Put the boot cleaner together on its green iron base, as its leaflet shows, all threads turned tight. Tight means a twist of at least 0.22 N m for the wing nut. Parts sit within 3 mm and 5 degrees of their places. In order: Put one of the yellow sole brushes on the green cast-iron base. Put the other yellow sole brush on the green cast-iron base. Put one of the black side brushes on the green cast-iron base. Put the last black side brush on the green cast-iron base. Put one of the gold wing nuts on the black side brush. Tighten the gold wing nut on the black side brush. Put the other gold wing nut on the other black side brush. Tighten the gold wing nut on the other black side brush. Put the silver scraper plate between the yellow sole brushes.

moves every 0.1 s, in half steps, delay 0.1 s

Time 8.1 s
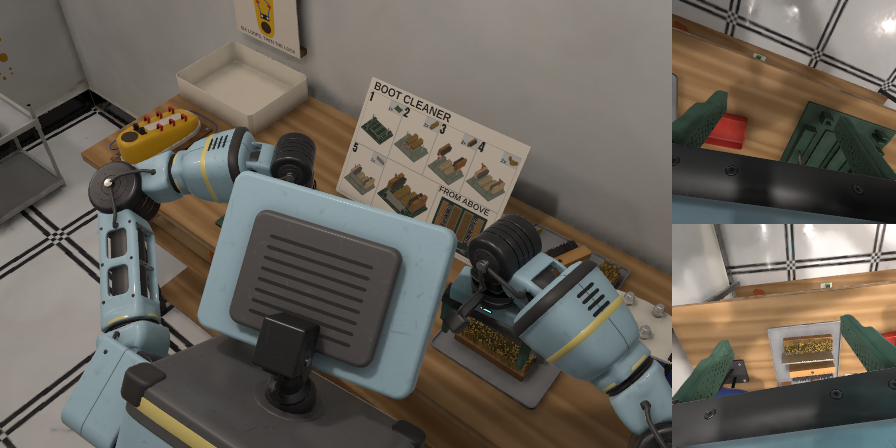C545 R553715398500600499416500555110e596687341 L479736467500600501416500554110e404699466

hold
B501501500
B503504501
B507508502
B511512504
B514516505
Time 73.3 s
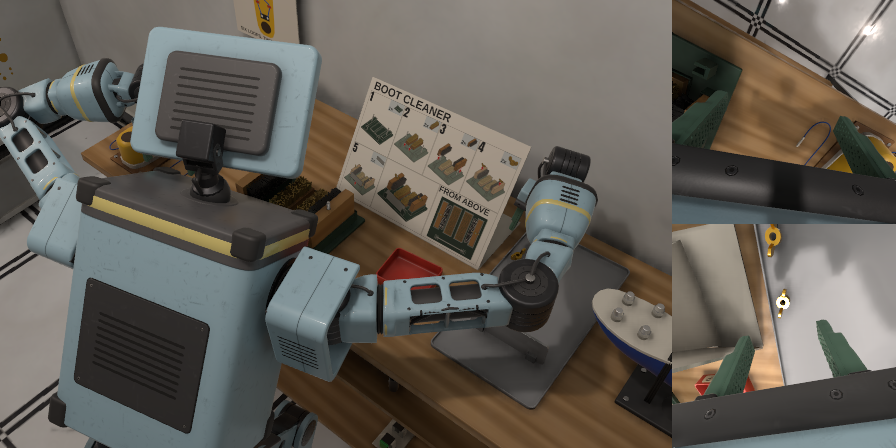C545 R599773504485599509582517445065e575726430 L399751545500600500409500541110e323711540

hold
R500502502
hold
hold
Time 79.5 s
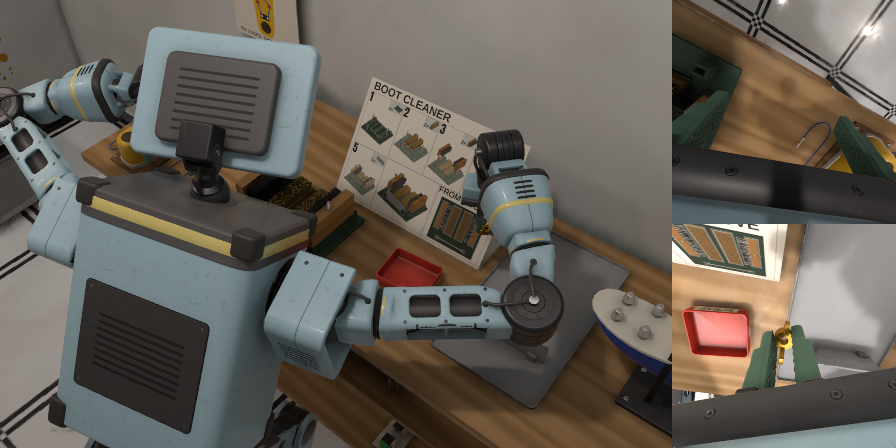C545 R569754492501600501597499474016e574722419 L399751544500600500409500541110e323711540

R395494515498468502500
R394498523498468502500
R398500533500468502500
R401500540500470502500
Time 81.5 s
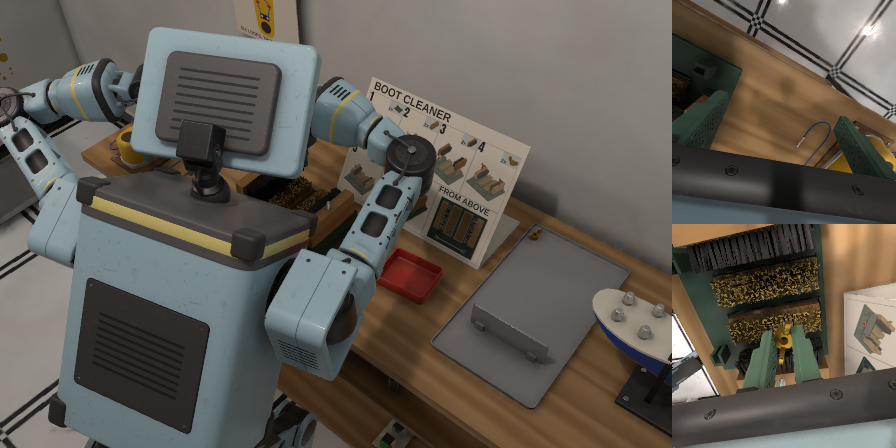C545 R471759550501600500559500581016e528714500 L399751544500600500409500541110e323711540

R421510545502474500500
R434508535502482500500
R458504522
R480502509500498500500
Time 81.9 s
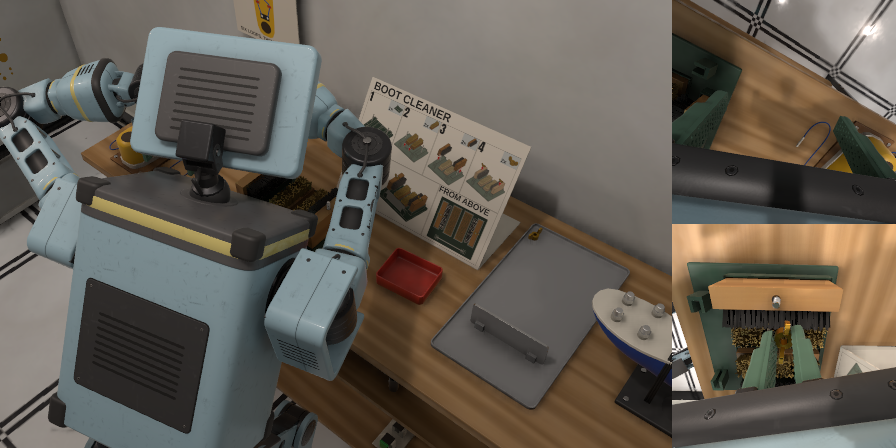C545 R454761560501600500542500591016e508715507 L399751544500600500409500541110e323711540

R493500503
hold
hold
hold
R498504502
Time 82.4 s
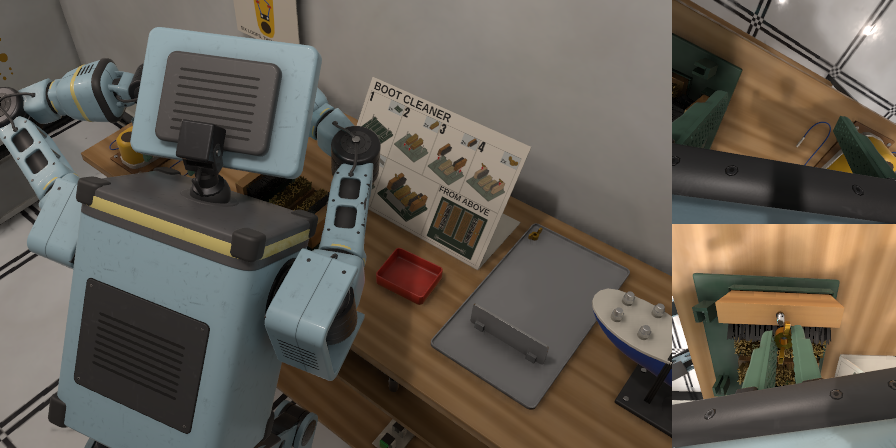C545 R451761562501600500541500591016e504716508 L399751544500600500409500541110e323711540

R496508501
R494510501
R494508501
R494508501
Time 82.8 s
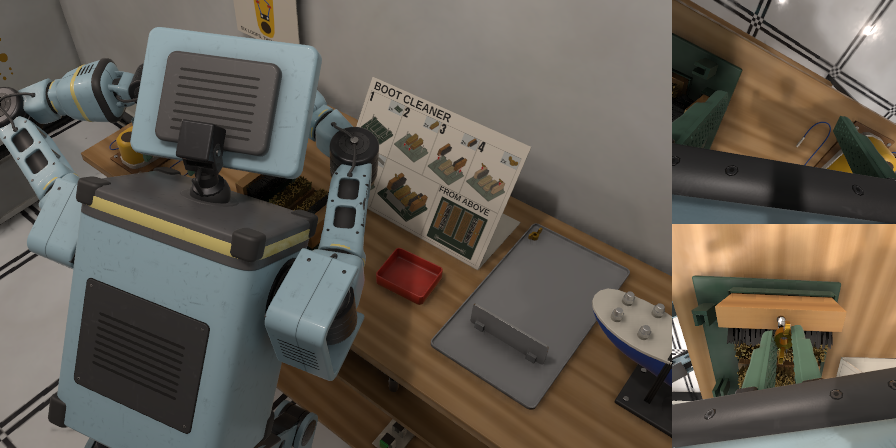C545 R450763562501600500541500591016e504716508 L399751544500600500409500541110e323711540

R496510501502500502500
R498510502
R500510500
R500512500
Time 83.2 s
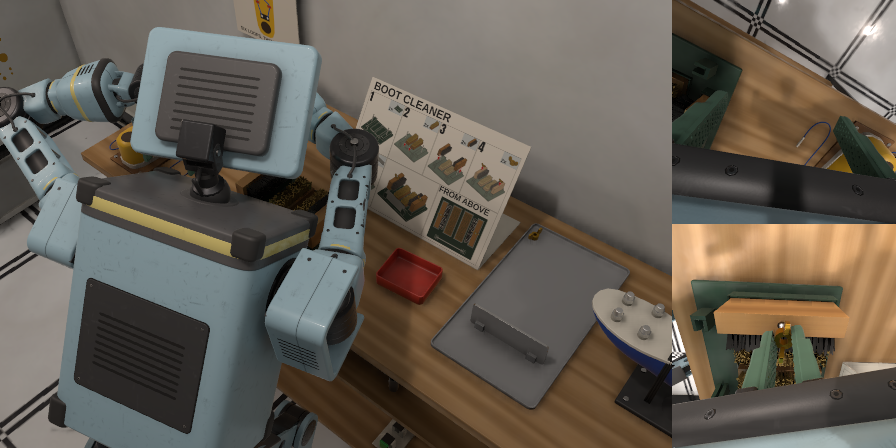C545 R449765562500600501541499591016e504717508 L399751544500600500409500541110e323711540

R500512500
R500512500
R500510500
R500510500
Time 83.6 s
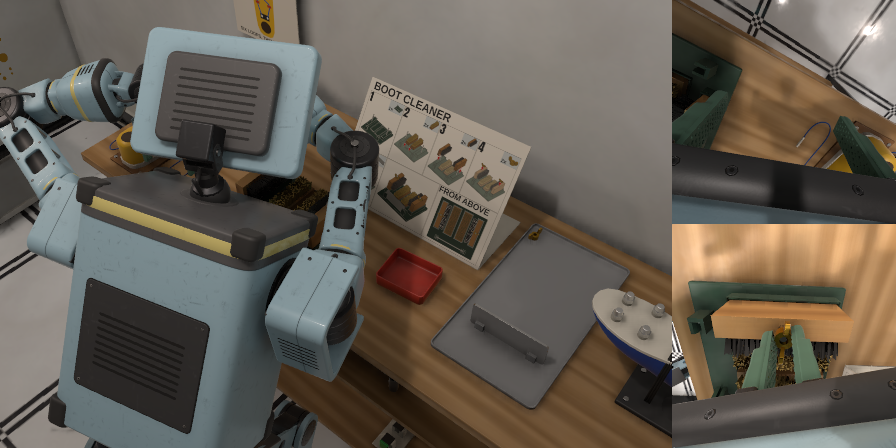C545 R449767562500600501541499591016e504719508 L399751544500600500409500541110e323711540

R500510500500504500500
R500506500498542500500
R502502502498584500500
R502502502500604500500
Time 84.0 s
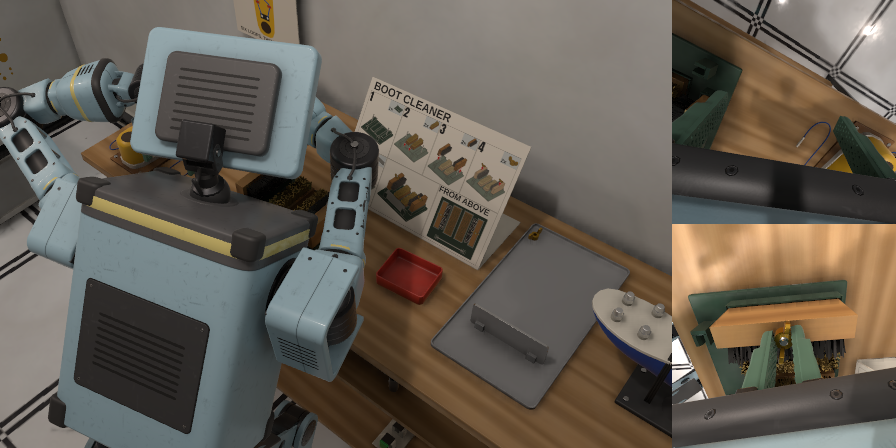C545 R449769562500600500561500579016e504720508 L399751544500600500409500541110e323711540

R502502502500604502500
R502502500498568502500
R502502502500524500500
hold
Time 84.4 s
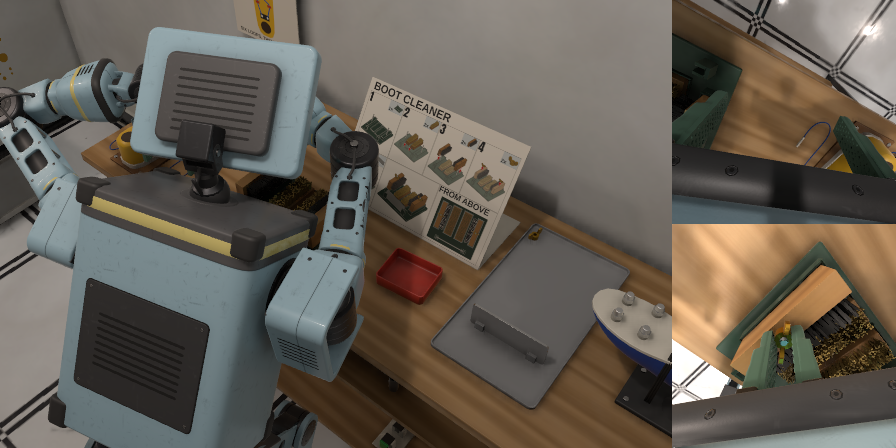C545 R449769562500600501595500531016e504719508 L399751544500600500409500541110e323711540

hold
R500500500500500500500
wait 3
R500500500500500500531
hold
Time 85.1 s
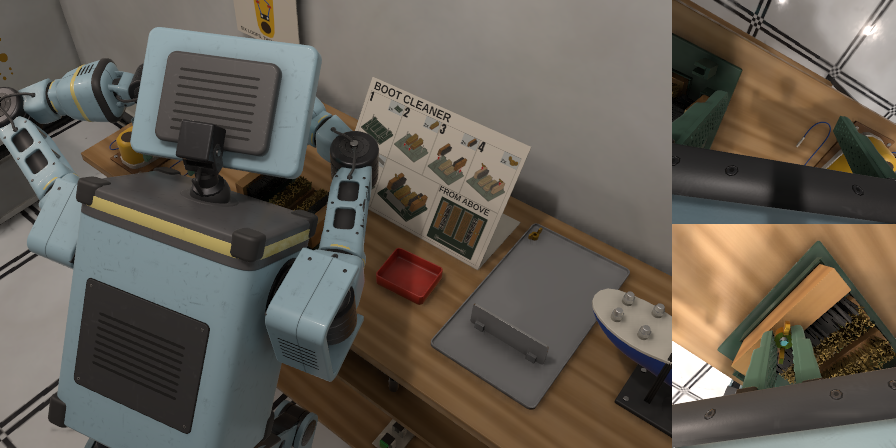C545 R449769562500600501595500530016e504719508 L399751544500600500409500541110e323711540

hold
hold
hold
hold
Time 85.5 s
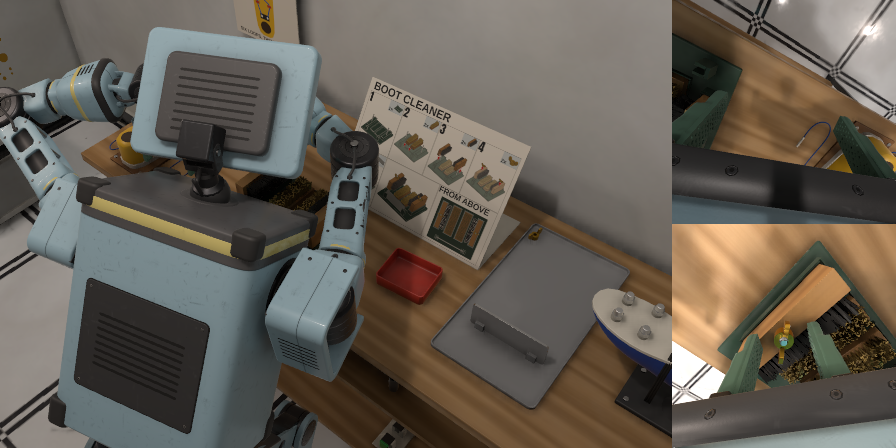C545 R449769562500600501595500530047e504719508 L399751544500600500409500541110e323711540

hold
R494492499501500504500
R485484494505498509500
R487484480506494511500
R496492461508490511500
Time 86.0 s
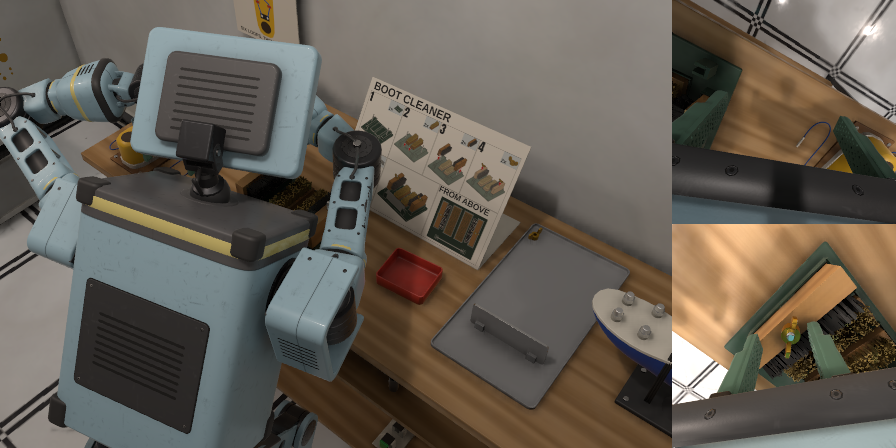C545 R447767561496600503595503532047e505719508 L399751544500600500409500541110e323711540

R490498458508486511500
R472498468509484509500
R463500492507484507500
R459500516504484503500
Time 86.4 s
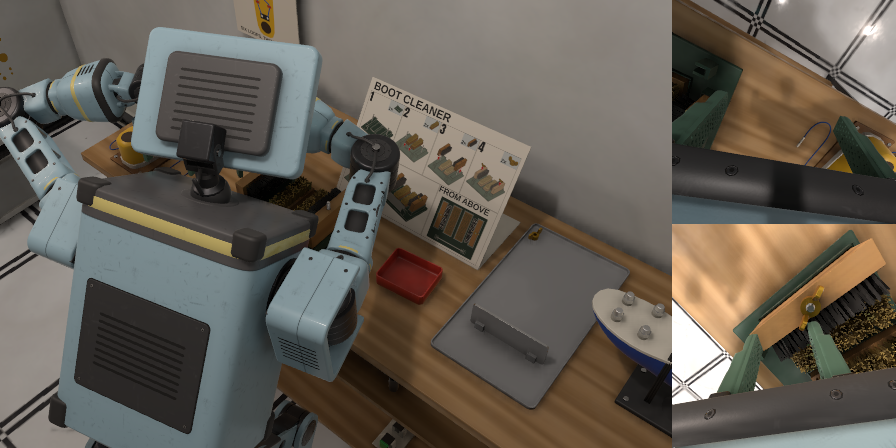C545 R443766554488599509591507542048e513720506 L399751544500600500409500541110e323711540

R469500534502486500500
R484502542502486498500
R506502539502484498500
R528502530502484498500
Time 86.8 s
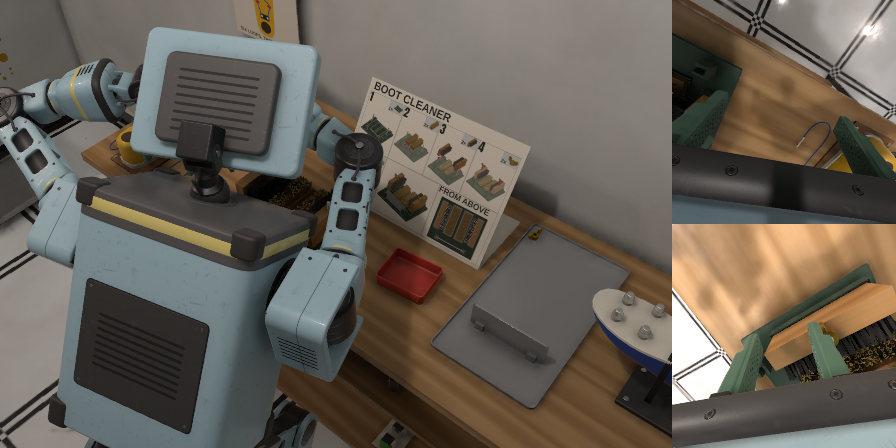C545 R438766561487599509585507552047e506720508 L399751544500600500409500541110e323711540

R543500510502484500500
R548502489504486499500
R539502469504486499500
R531502456502484498500
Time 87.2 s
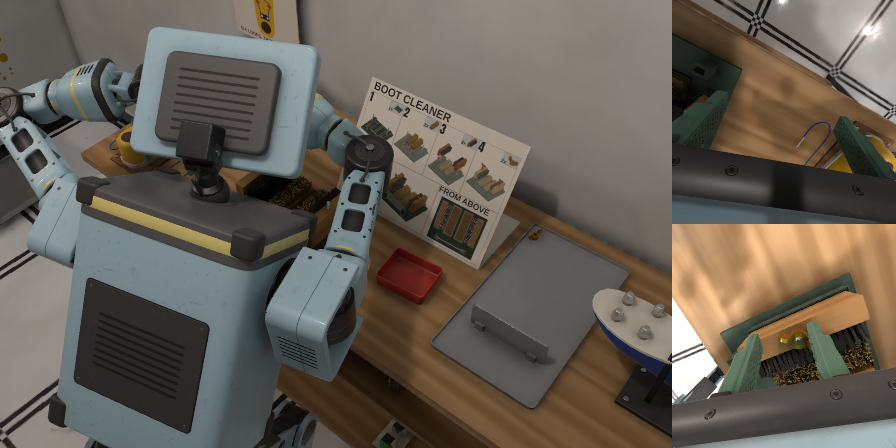C545 R446766561487599510578505562047e511721507 L399751545500600500409500541110e323711540

R509502455500484498500
R483502461500486498500
R465502479500486498500
R456500500500484498500
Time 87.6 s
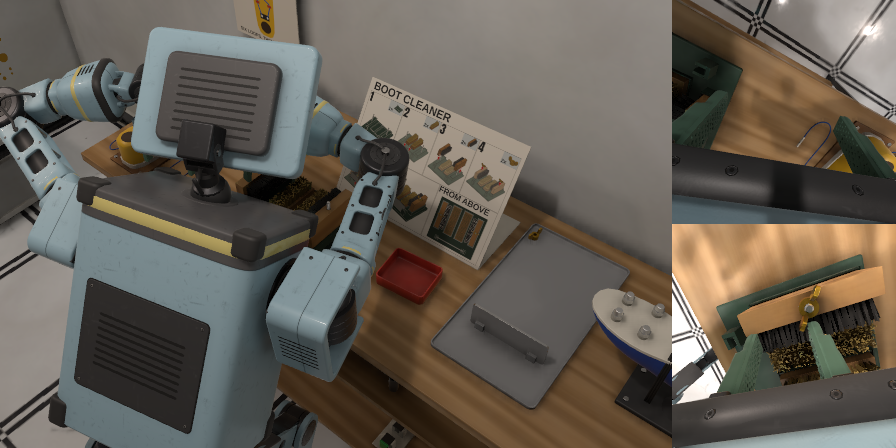C545 R446767552487599509571503570048e518721505 L399751545500600500409500541110e323711540

R459500518500484498500
R469500534500484498500
R490500539502484498500
R517502539502486498500
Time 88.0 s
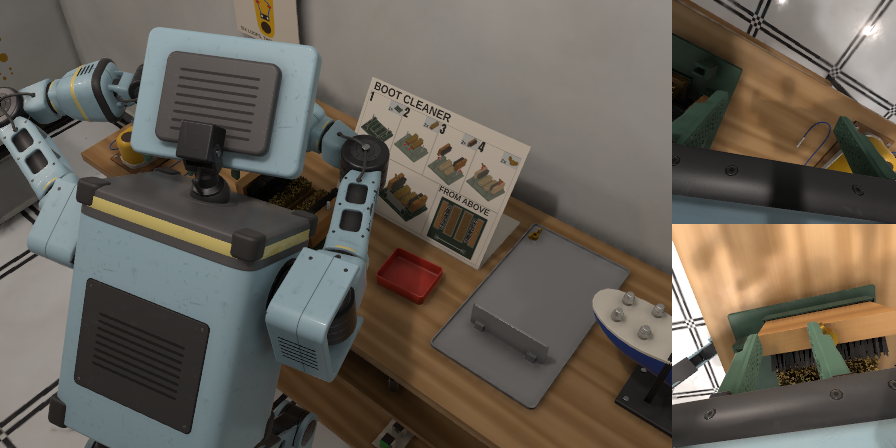C545 R439767557488599508562502579047e508721508 L399751544500600500409500541110e323711540

R537502524502486498500
R548502503503484496500
R551502483503486496500
R547502469503486496500
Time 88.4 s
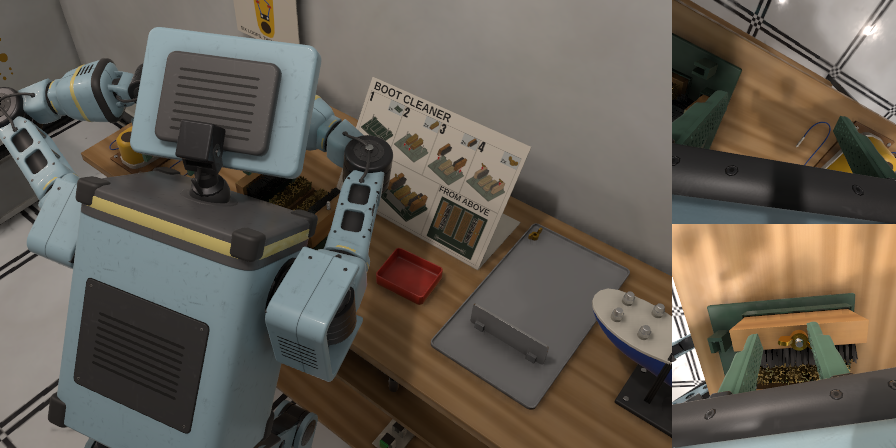C545 R446767560488599508552499586047e510721507 L398751545500600500409500541110e323711540

R524500459500486498500
R498500457500484498500
R474502470500484498500
R460502486500484498500
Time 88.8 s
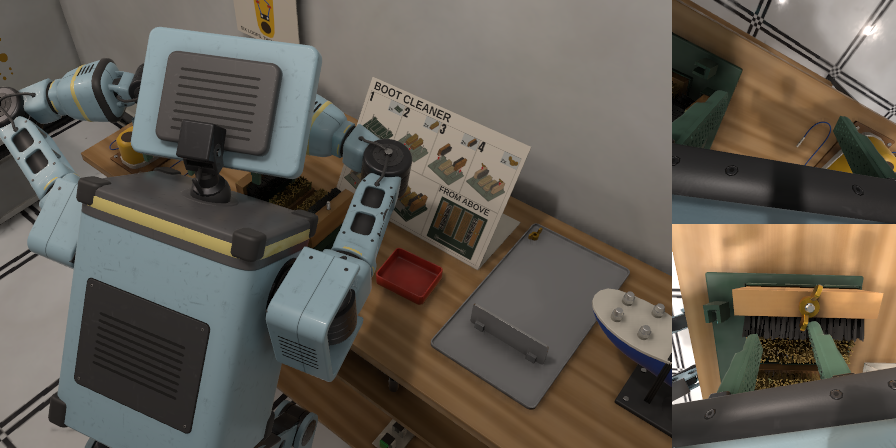C545 R450767552489599508542497591048e519721505 L399751545500600500409500541110e323711540

R455500503500484498500
R459500520500486498500
R475500533500484498500
R502500543500484498500
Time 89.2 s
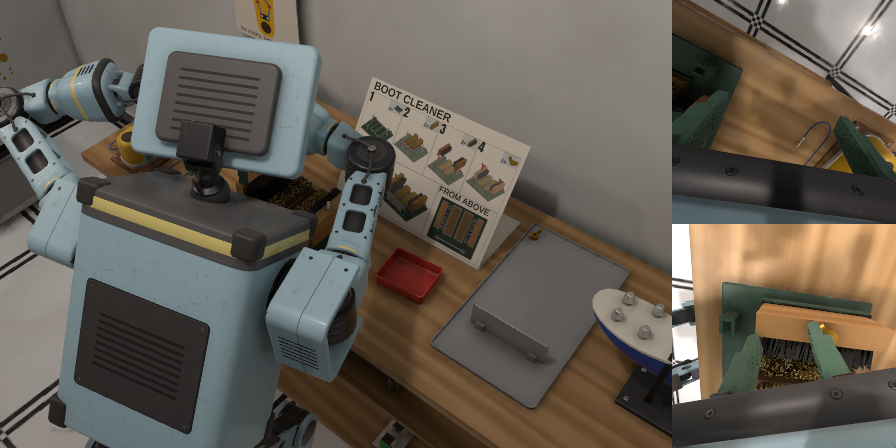C545 R441768554490599507531497595047e511721507 L399751544500600500409500541110e323711540

R525500534502486498500
R543502521502486498500
R554502502502486498500
R555502486502486498500
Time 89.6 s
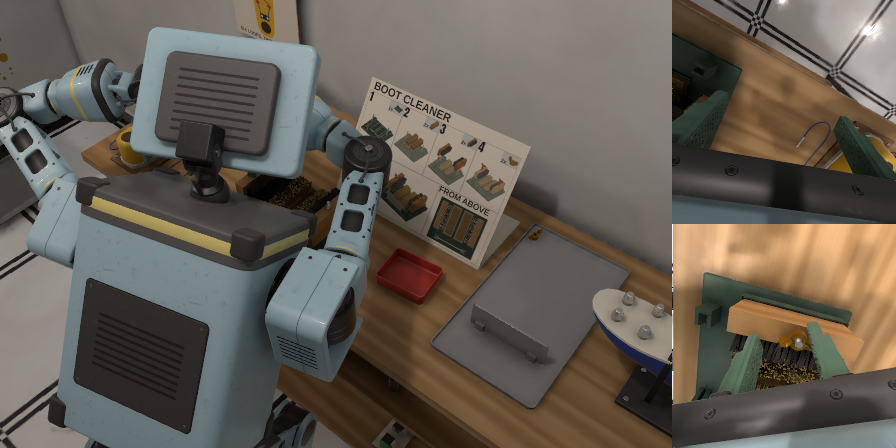C545 R447768559491599506519496598047e510721507 L398751544500600500409500541110e323711540

R537502469502484498500
R512500457500484498500
R489500462499484496500
R468500473499486496500
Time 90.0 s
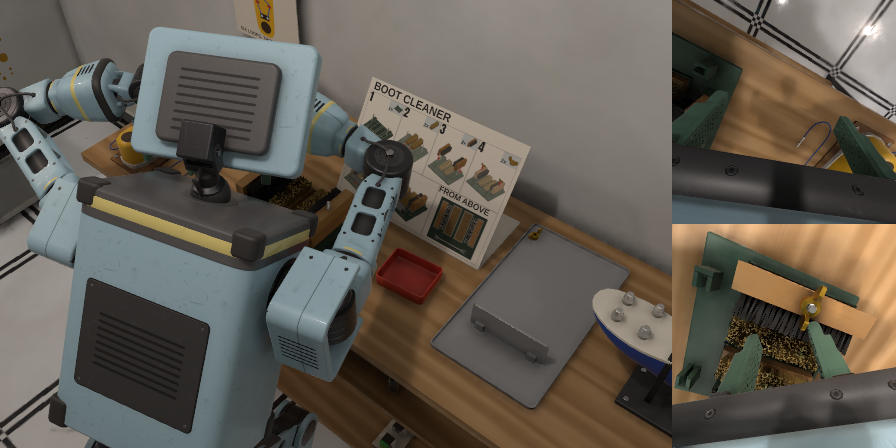C545 R453768553491599506508494600048e520722505 L399751545500600500409500541110e323711540

R457500492498486498500
R452500507499484496500
R464500523499484496500
R484500538497484495500
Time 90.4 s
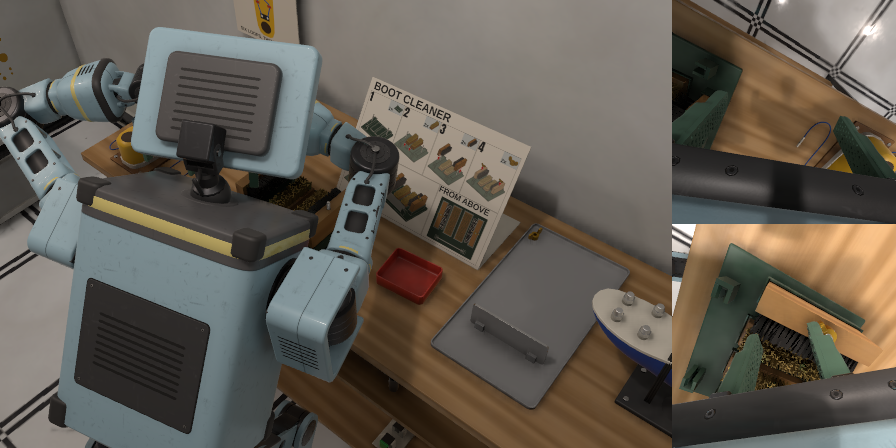C545 R445768552494600504496495600047e513721507 L399751544500600500409500541110e323711540

R512500540497484495500
R534500533499484494500
R532506527499490494500
R515514524499498494500
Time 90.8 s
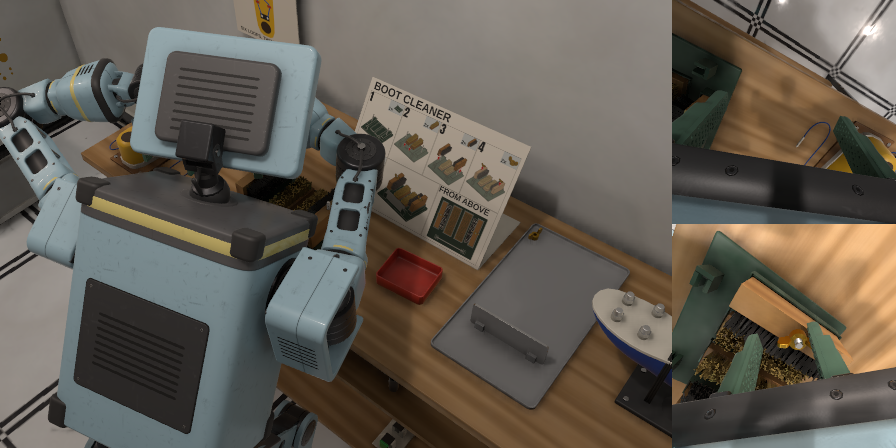C545 R448768559498600501484498599047e507721508 L399751544500600500409500541110e323711540

R500512516
hold
R500500502500500500500
hold
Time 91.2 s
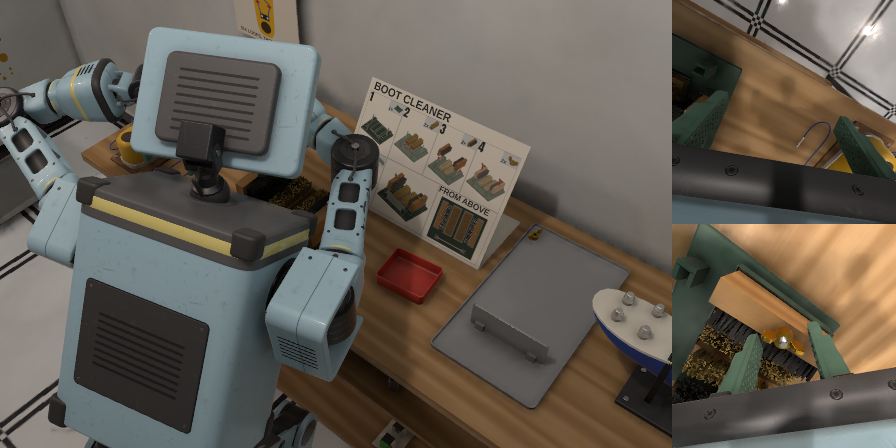C545 R449770562500600501484499599047e504721509 L399751544500600500409500541110e323711540

R500500500500500500460
R500500498500500500460
R500500500500500500460
R500500500500500500472
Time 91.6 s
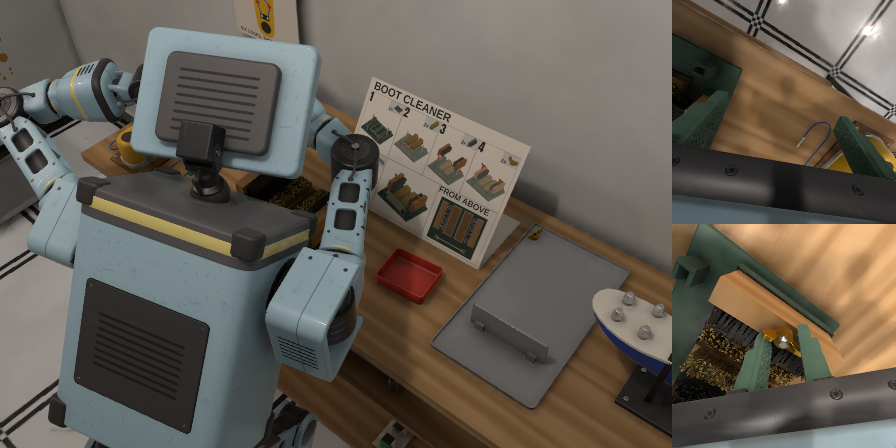C545 R449770562500600501484499599021e504721509 L399751544500600500409500541110e323711540

hold
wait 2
R500500500500530500500
R500500500500572500500
R500500500500592502500
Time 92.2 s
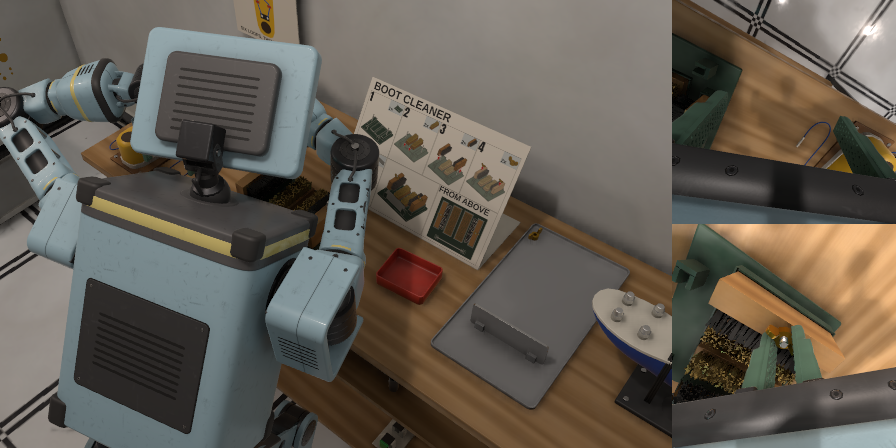C545 R449770562500600500493500600017e504721509 L399751544500600500409500541110e323711540

R500500502500598502500
R500500502498598502500
R500500502498598502500
R500500502500584502500
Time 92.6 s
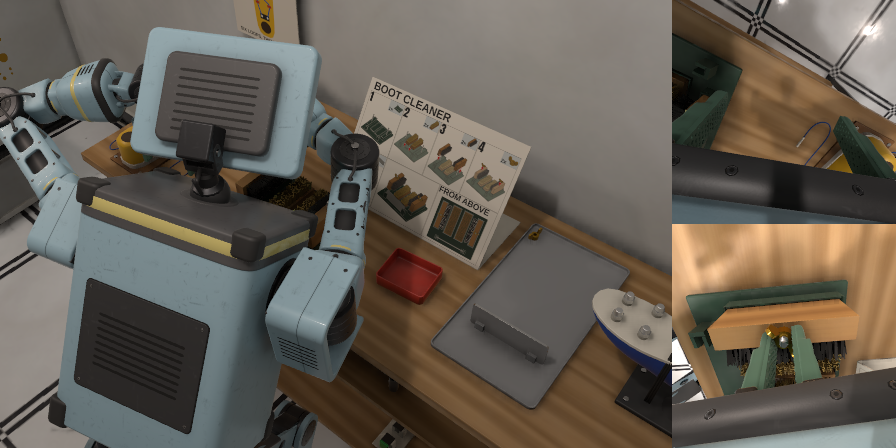C545 R449770562500600500561500579017e504721508 L399751544500600500409500541110e323711540

R500500502500560502500
R500500502500548502500
R500500502500546500500
R500500502500546500500
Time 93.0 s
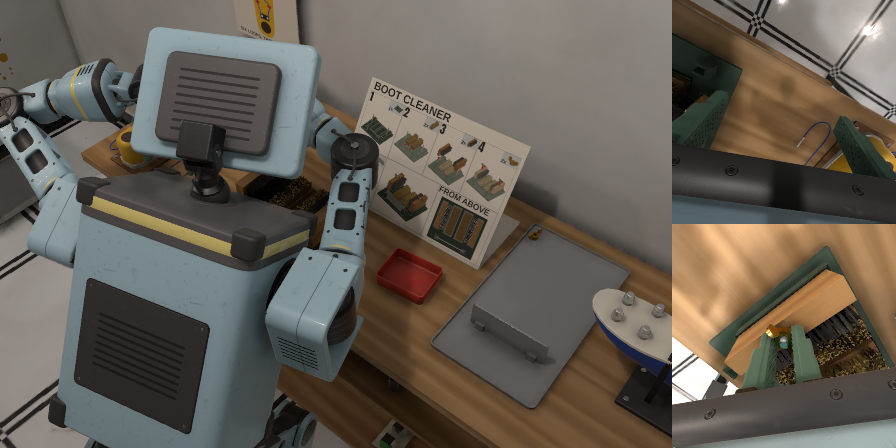C545 R449770562500600500592500539017e504720508 L399751544500600500409500541110e323711540

R500500502500544502500
R500500502500544502500e500492500
R500500502500546500500
R500500502500546500500
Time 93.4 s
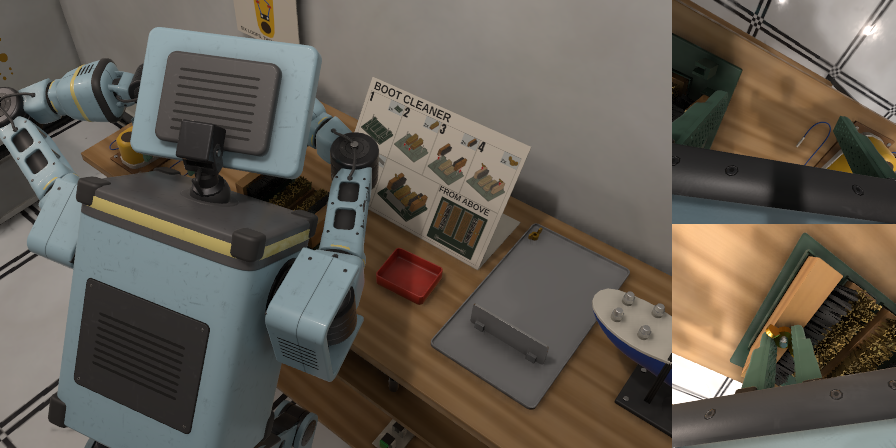C545 R449770562500600500600500505017e504719508 L399751544500600500409500541110e323711540

R500500502500546502500
R500500502500538502500
R500500502500526500500
R500500500500498500500
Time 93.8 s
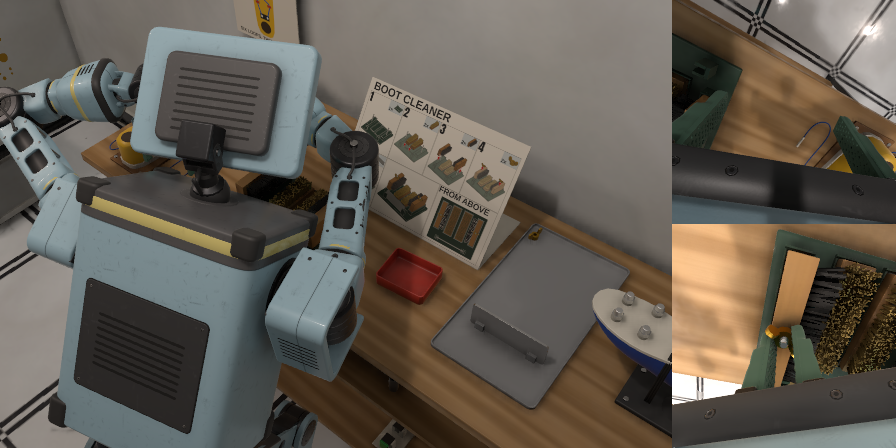C545 R449770562500600501597500474017e504719508 L399751544500600500409500541110e323711540

hold
hold
hold
hold
R500500500500500500519
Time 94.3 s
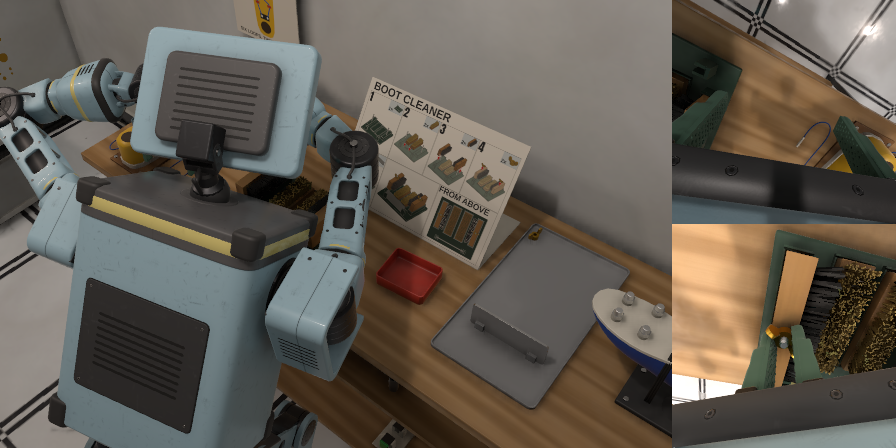C545 R449770562500600501597500475017e504719508 L399751544500600500409500541110e323711540

hold
hold
hold
R500498500
R500480500
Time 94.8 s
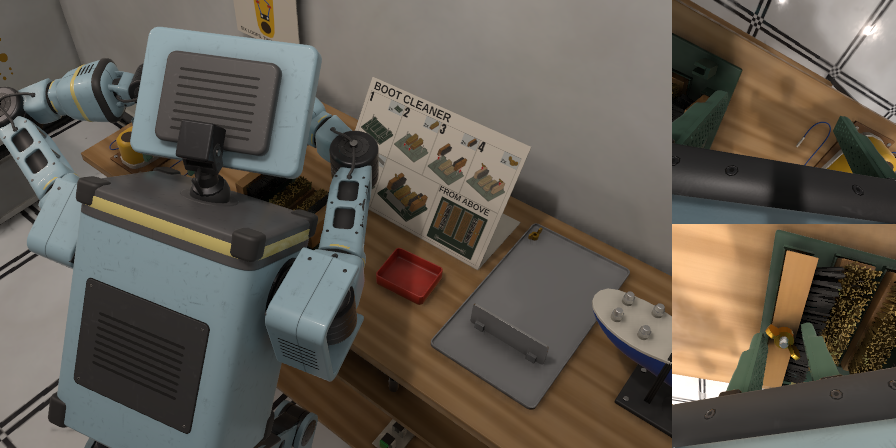C545 R449770562500600501597500475036e504719508 L399751544500600500409500541110e323711540

R502454498
R516436488
R536428473500504500500
R561448458502510500500
